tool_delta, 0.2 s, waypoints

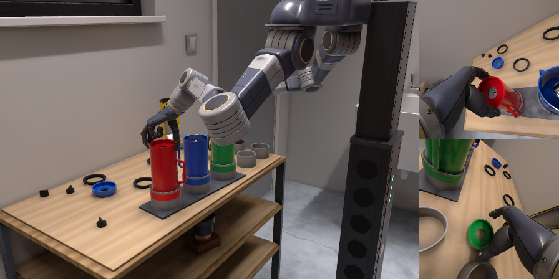R 44 546 1580, 0 100 0, -88 0 -48, 96, tips 15 -12 123, 23 104 125, 6 106 125, -10 40 66, -21 40 60. L -153 388 1135, 0 100 1, 95 0 -30, 79, tips 13 0 124, 24 -93 125, 6 -94 125, -10 -41 59, -22 -41 53. Base. Camera 615, 0 31 95, 100 1 0

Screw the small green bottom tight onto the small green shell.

R499502500500500500500t500500500i500502500m500500500r500500500l501500500 L499501513499501548485t506443489i497531498m500528495r500500498l500500499 B500500500
